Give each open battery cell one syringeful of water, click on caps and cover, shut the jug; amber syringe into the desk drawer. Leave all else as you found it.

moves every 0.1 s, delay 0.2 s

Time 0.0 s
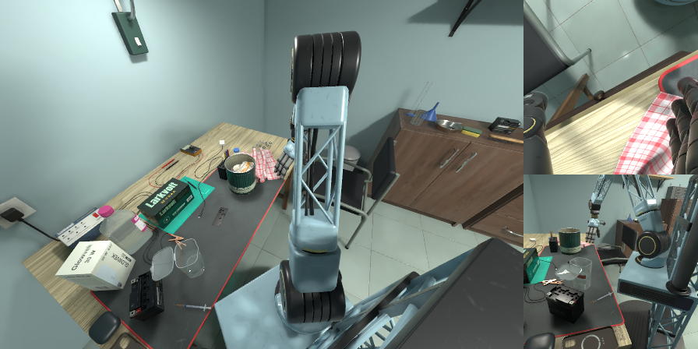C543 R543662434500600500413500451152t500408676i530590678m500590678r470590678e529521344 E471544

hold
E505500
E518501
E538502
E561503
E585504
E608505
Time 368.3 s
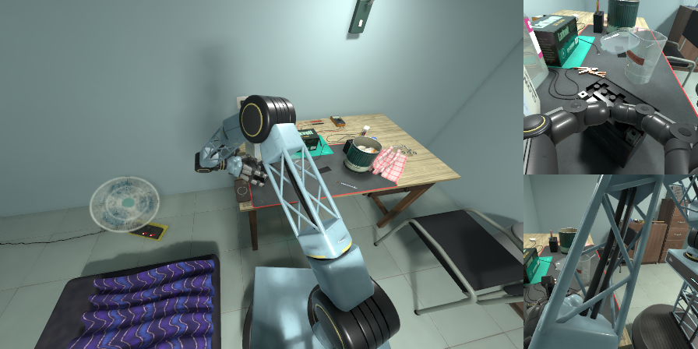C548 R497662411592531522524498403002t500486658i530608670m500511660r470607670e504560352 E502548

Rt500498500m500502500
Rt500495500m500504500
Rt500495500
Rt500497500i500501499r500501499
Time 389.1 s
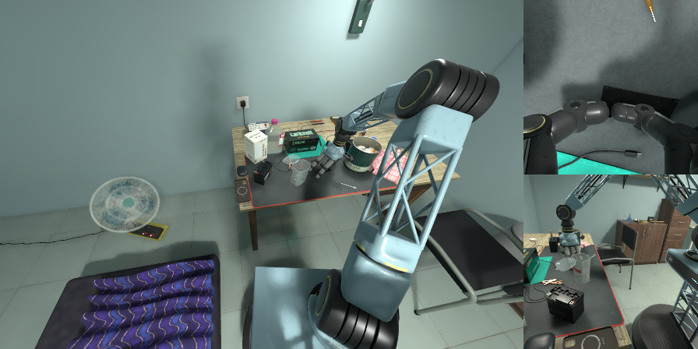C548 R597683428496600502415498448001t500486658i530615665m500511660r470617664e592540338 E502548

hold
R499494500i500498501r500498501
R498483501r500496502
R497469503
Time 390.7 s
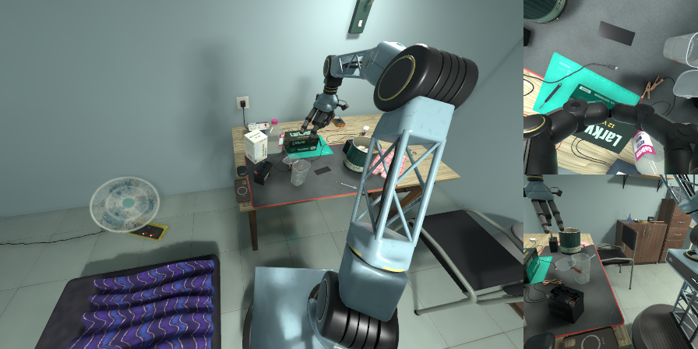C548 R573623449504599490422497437001t500486658i530609668m500510660r470609669e574536341 E502548

R452475518487484486500
R451479514487483485500
R449484508487482483500
R447489502488481481500
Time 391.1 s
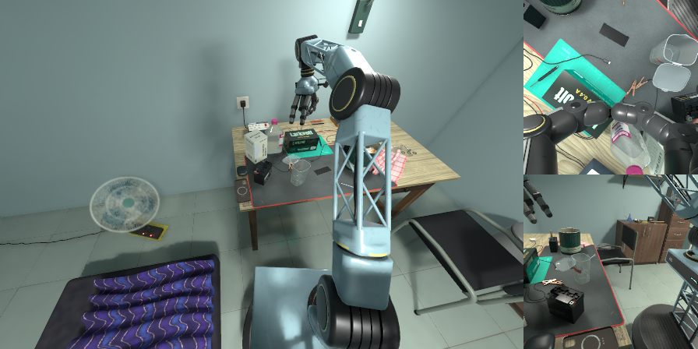C548 R555611456524594477437497422001t500486658i530608669m500510660r470608669e555551357 E502548

R444494495488480478500
R443500487488478476500
R445506480490478475500
R451511474492479476500
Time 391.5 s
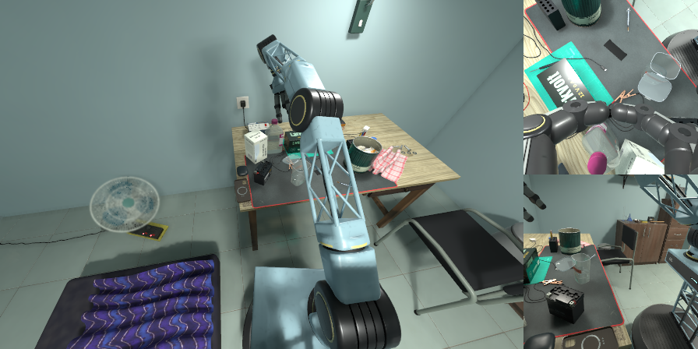C548 R535608454555579474460497408001t500486658i530608669m500510660r470608669e531561362 E502548

R457515471494480477500e465480476
R461521468496482479500
R464525465497483480500
R466529460498483481500
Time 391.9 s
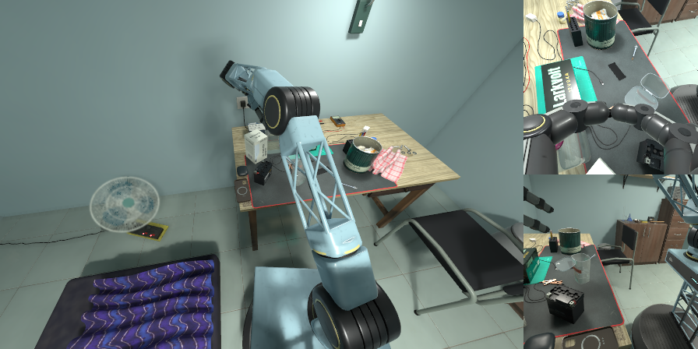C548 R517613444583555488487498401001t500486658i530608669m500510660r470608669e516554353 E502548

R469536457499483481500e481492484
R472542456500484482500e490501496
R476548458501486484500e493511506
R480551461502489487500e490518510
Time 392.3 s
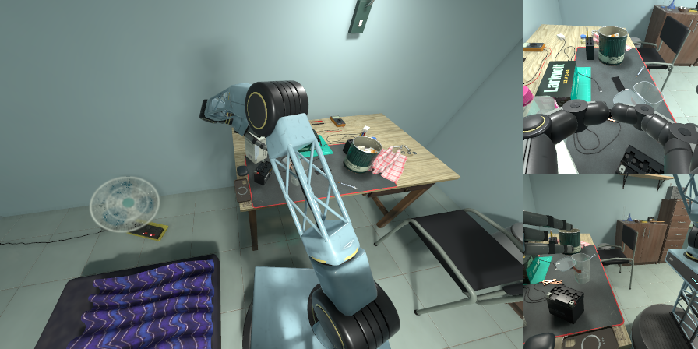C548 R505626428595531509510497401001t500486658i530608669m500510660r470608669e508550346 E502548

R484553466502491490500e488525514
R489553474501494493500e490530518
R493548482e491530517
R497540489500500499500e492526513
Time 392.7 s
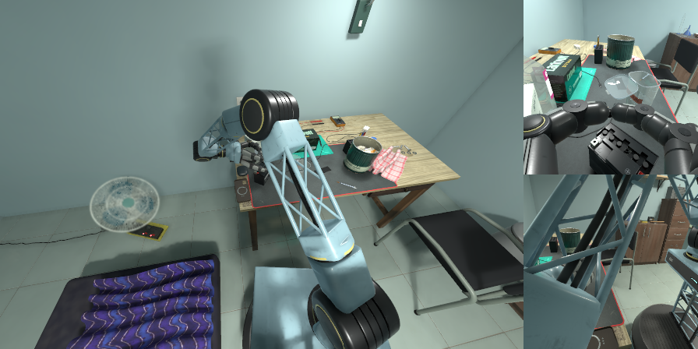C548 R498647414596515524524497403001t500486658i530608669m500510660r470608669e504559351 E502548

R498529494e496521511
R499519496e501515510
Re503508507
R501502499
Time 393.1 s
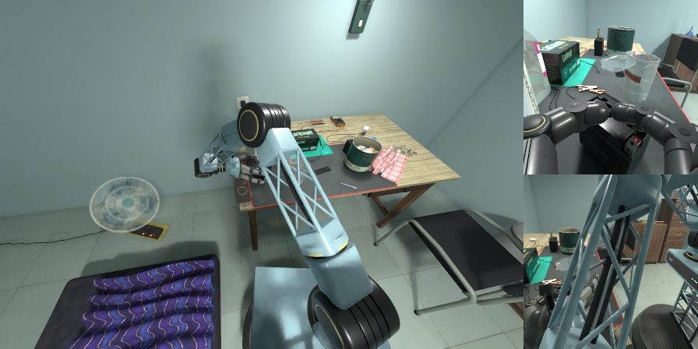C548 R497660411596514524524497403001t500486658i530608669m500510660r470608669e502567356 E502548

Ri500501500r500501499
hold
hold
R500501500i500501500r500501500
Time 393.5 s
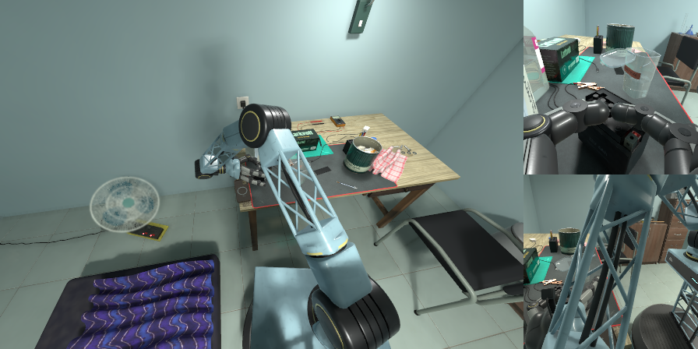C548 R497661410596514524524497403001t500486658i530609668m500510660r470609668e503568357 E502548

R500502501
R500503501
R500502500499500500500
R500502500i500501499
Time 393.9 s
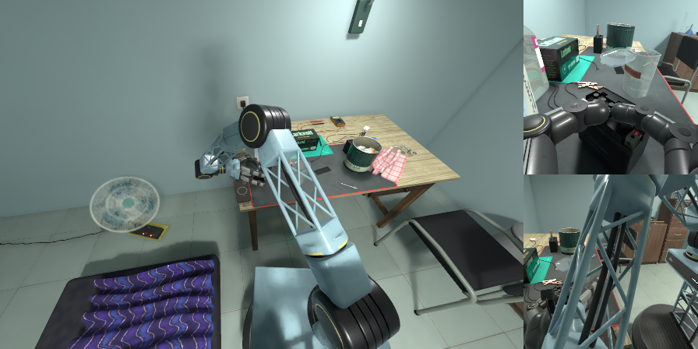C548 R497661411596514523524497403001t500486658i530610668m500510660r470610668e502569357 E502548

R500503500
R501503501
R500499500i500499500
hold
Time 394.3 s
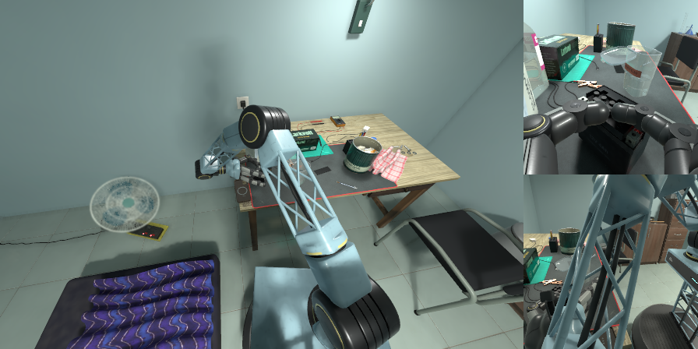C548 R497662411596514523524496403001t500486658i530611668m500511660r470610668e502569357 E502548

hold
hold
hold
hold
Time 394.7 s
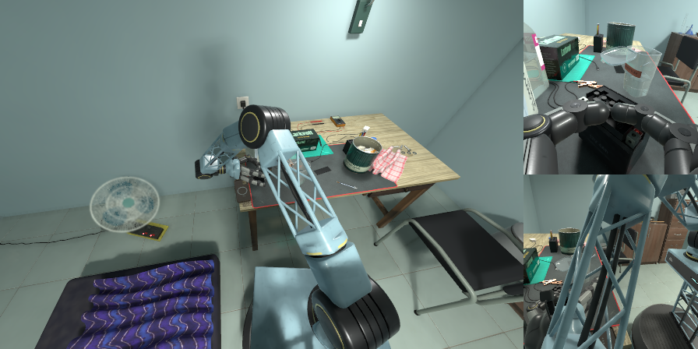C548 R496662411596514523524496403001t500486658i530610668m500511660r470610668e502569357 E502548

Rm500498499
Rt500501500m500499500
Rt500499500m500501500
hold
